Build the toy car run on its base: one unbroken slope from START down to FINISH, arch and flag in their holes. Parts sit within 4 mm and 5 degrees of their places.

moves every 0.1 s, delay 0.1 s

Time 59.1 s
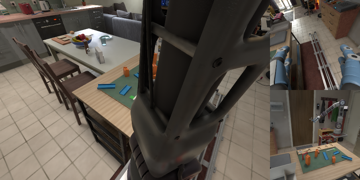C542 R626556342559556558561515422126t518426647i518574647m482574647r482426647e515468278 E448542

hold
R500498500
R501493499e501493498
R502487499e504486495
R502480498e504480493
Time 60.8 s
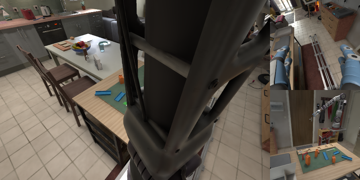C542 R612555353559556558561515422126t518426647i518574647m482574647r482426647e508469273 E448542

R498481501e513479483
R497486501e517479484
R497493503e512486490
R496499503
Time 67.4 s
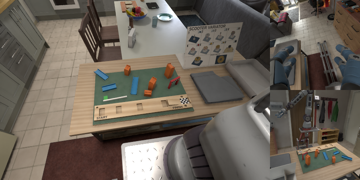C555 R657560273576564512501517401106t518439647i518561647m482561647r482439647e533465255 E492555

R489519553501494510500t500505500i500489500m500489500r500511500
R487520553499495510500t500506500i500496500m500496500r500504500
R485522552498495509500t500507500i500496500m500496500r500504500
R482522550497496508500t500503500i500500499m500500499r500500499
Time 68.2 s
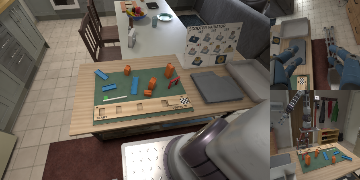C555 R642578315556582516511511401080t518449647i518545647m482545647r482455647e550464260 E492555

R469525539493496502500t500503500
R466525537493496500500
R465525535493495498500
R463525532493494497500
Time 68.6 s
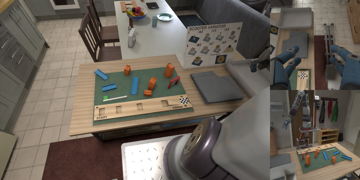C555 R628589331554584510517501401080t518452647i518548647m482548647r482452647e557466272 E492555

R461526531493494496500
R459526529494493494500
R458526526495492492500
R457526524496491491500
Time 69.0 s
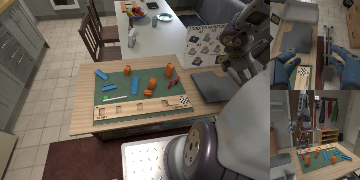C555 R611600344559580507526490404080t518452647i518548646m482548646r482452647e557470288 E492555

R456526523498490491500
R455525521499489491500
R454525518501488491500
R453525517502487491500
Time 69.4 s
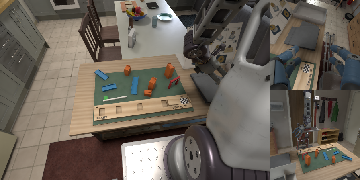C555 R592610353568571514537482409080t518452647i518548646m482548646r482452646e549477307 E492555

R452525515504486491500
R452525514506485492500
R452525512507484494500
R452524510508484496500
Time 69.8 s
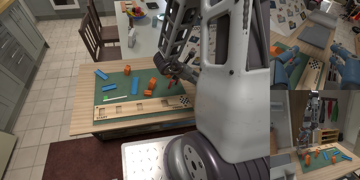C555 R572621360572561533553482417080t518452647i518548646m482548646r482452646e532488323 E492555

R451524509509484498500
R451523508510484500500
R451523507510484502500
R451523505508485503500
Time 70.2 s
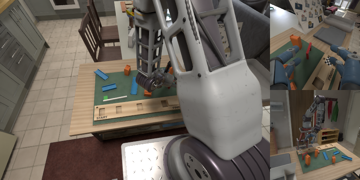C555 R551631364563553557571491430080t518452647i518548646m482548646r482452646e512501331 E492555

R451523504506486503500
R453522503504487503500
R458521503502489502500
R468519503501492501500
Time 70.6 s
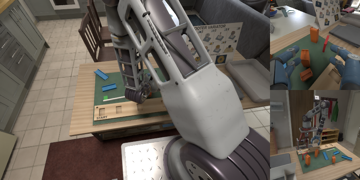C555 R530640366548550572583499445080t518452647i518548646m482548646r482452646e494514331 E492555

R479515503
R490509502500498500500
hold
hold
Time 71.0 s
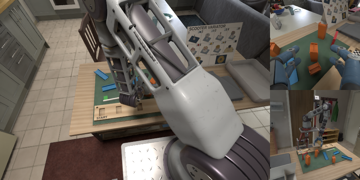C555 R522646367544550575586499449080t518452647i518548646m482548646r482452646e486521330 E492555

hold
R501504503t500502500i500498500m500498500r500502500
R503509507500500501500t500505500i500495500m500495500r500505500
R505514511t500508500i500491500m500491500r500509500
R506516512t500510500i500489500m500489500r500511500
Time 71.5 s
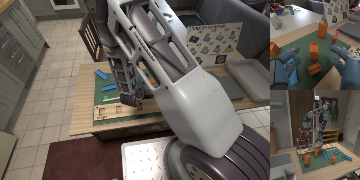C555 R522647368544550575586500449076t518454647i518546646m482546646r482454646e487523332 E492555

R506520514500501501500t500510500i500488500m500488500r500512500
R507522515t500510500i500488500m500488500r500512500
R508523514t500511500i500488500m500488500r500512500
R507521513t500511500i500489500m500489500r500511500
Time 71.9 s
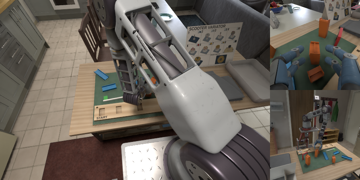C555 R525655374544550574586501448051t518466647i518533647m482533647r482467647e490530338 E492555

R506518511t500505499i500494499m500494499r500506499
R505515509t500514496i500480494m500480494r500520494
R504512506t500503500i500499500m500501500r500499500
R503509505t500506499i500492499m500490498r500510498
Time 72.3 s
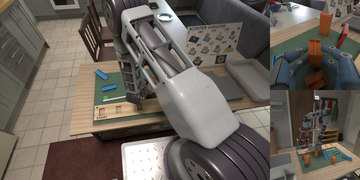C555 R528663379544550574586501449029t518476646i518522645m482524646r482477646e493538344 E492555

Rt500514495i500481493m500479493r500521493
Rt500521492i500470487m500470488r500530488
Rt500519493i500471488m500473489r500527489
Rt500517493i500474490m500475490r500525490
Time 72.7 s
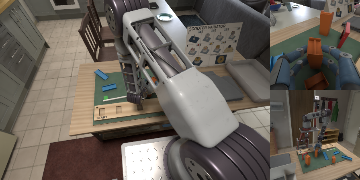C555 R528665380544550575586501449029t519477646i518523646m482523646r482477646e494540345 E492555

Rt500516494i500475491m500476491r500524491
Ri500476491m500477491r500523491
R501502502
R501495504
R502487508500499500500
R504481515501496500500i500475490
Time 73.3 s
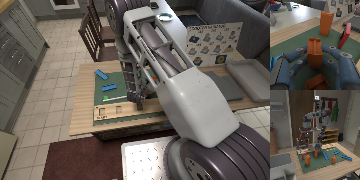C555 R529663380544550574586501449029t519477646i518523646m482523646r482477646e494539345 E492555

R505480522500492500500
R506486528500489500500
R506493528500489500500
R504503521500492501500
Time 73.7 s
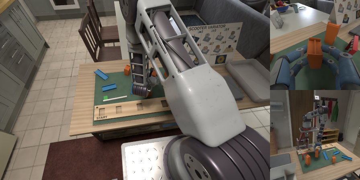C555 R530657391535550579591501459029t519477646i518523646m482523646r482477646e504531347 E492555

R502509511
R500508504
R500503501
hold
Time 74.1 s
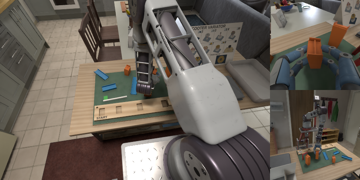C555 R531659395530550581593502464029t519477646i518523646m482523646r482477646e510533350 E492555

hold
R500502499501499499500
R500504498501499498500
R500505498
R500503499501500499500
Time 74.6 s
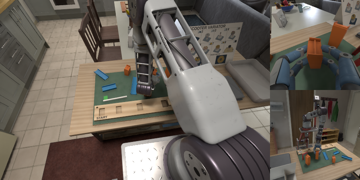C555 R531660395530549582594501465029t519477646i518523646m482523646r482477646e510535350 E492555

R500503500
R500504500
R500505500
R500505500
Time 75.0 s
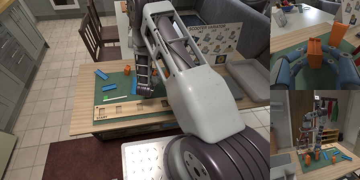C555 R531661394531548582594500465029t519477646i518523646m482523646r482477646e509537351 E492555

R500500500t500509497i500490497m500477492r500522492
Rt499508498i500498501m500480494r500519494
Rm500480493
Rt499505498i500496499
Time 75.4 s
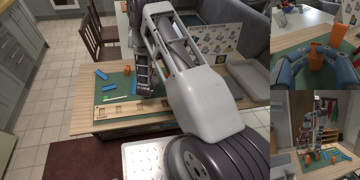C555 R531661395531548582594500465007t519485644i518508641m482523646r482478646e509537351 E492555

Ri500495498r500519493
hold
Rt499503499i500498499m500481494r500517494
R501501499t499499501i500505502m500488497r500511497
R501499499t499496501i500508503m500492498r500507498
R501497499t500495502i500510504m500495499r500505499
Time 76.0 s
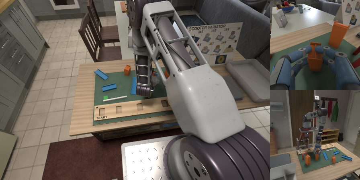C555 R531661395531548582594501465009t519485644i518509642m482523646r482477646e509537351 E492555

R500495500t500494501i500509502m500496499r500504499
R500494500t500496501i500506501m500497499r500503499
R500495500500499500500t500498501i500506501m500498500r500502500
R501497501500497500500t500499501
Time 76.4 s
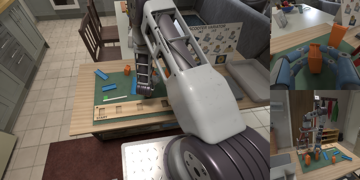C555 R531659394531548582594500465025t518479646i518519645m482524646r482476646e509535350 E492555

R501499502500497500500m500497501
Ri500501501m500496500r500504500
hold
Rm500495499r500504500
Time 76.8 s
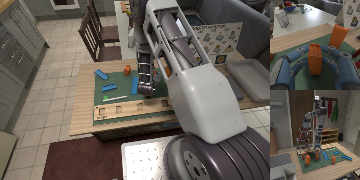C555 R531659395528548583595500468029t518478646i518522646m482524647r482476647e511534351 E492555

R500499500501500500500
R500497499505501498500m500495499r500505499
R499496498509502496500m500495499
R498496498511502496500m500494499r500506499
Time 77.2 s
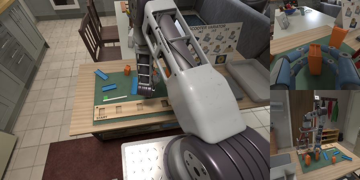C555 R531658395530544585594500467029t518478646i518522647m482524647r482476648e510535351 E492555

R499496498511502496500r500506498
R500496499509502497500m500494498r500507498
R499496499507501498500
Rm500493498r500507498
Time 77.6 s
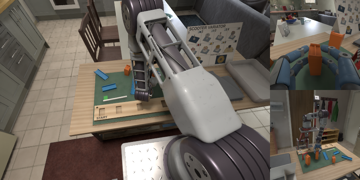C555 R531656394534530589593501464029t518478646i518522647m482524647r482476647e505543351 E492555

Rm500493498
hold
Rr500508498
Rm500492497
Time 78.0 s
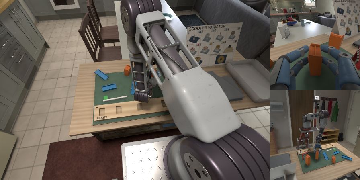C555 R531655394534528590593501464029t518478646i518522647m482524647r482476647e504544351 E492555

R500502500501500499500r500508497
R500504500502499499500
R500505499502499499500m500492498r500509497
R500505499m500491498
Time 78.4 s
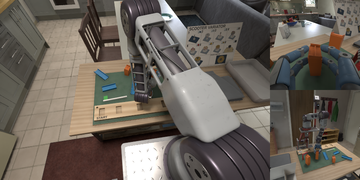C555 R531656394534526590594501465029t518478646i518522647m482524646r482476647e504546352 E492555

R499505500
R500505500
R500505500
R500505500m500490497r500510497
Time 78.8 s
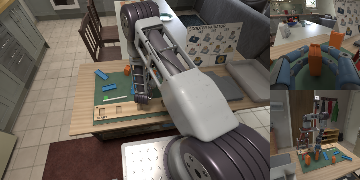C555 R531658394534526591594500465029t518478646i518522647m482524647r482477647e503549352 E492555

R500504500
R500503500
Rm500489497
hold
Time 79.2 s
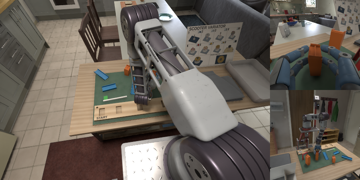C555 R531660394534526591594500465029t518478646i518522647m482524647r482477647e503551353 E492555

R500500500r500511497
hold
Rt500499500i500501500r500510497
Rt500495500i500505500m500494498r500506498
Rt500492500i500508500m500498498r500501498
Rt500491500i500509500m500502499r500498499
Rm500503499r500497499
Rm500504500r500496500
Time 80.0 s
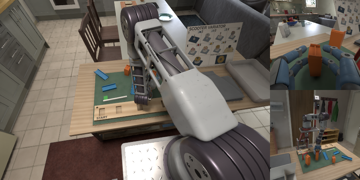C555 R531660394534526591594500465043t518470647i518529647m482524646r482475646e503551353 E492555

Rm500505500r500495500
Rm500506501r500495501
Rr500496501
Rr500497501
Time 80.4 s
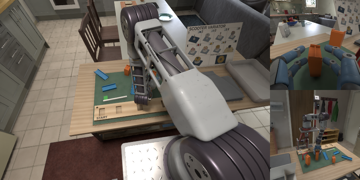C555 R531660394534526591594500465049t518467646i518532647m482530646r482470646e503551353 E492555

hold
hold
R500490495500499500500t500498500i500503500m500503500r500497500
R499480490499497500500t500494500i500506500m500506500r500494500
R500480491498492501500t500491500i500509500m500509500r500491500
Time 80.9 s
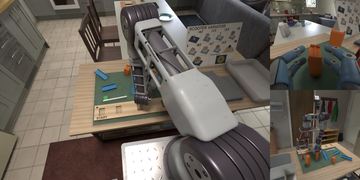C555 R531659393533526591594500466050t518467646i518533647m482532646r482467647e503549352 E492555

R503487495496486501500t500489500i500511500m500511500r500489500
R505492498495483501500t500489500i500512500m500512500r500488500
R504493498495481501500t500489500i500512500m500512500r500488500
R504494499495480501500t500489500i500511500m500512500r500488500
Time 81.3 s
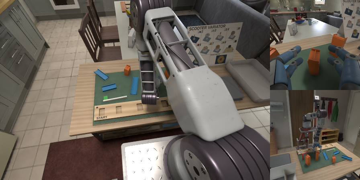C555 R531652391517531594598500482073t518455647i518544647m482544647r482456647e513541354 E492555

R505493499495480501500
R505494500495481500500
R505494500495481500500t500499500
R506494501495480499500
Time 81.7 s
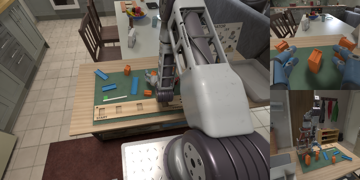C555 R532650390488539592599500513094t518444647i518555647m482555647r482445647e541533356 E492555

R506494501495480499500
R506495502495480499500i500501500
R506495502495480498500
R507495502495480498500
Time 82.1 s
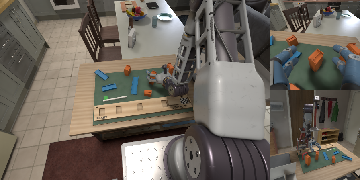C555 R534648390467544583593500537094t518445647i518555647m482556647r482444647e556526353 E492555

R507495503495480498500
R508496503495481497500
R507495503496481497500
R507496503496480497500
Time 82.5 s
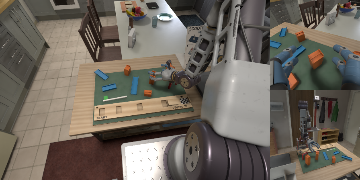C555 R536646391447551568579500561095t518445647i518555647m482556647r482444647e569519347 E492555

R507497503496480496500
R506497503496481496500
R506497504497481496500
R506499505498482496500
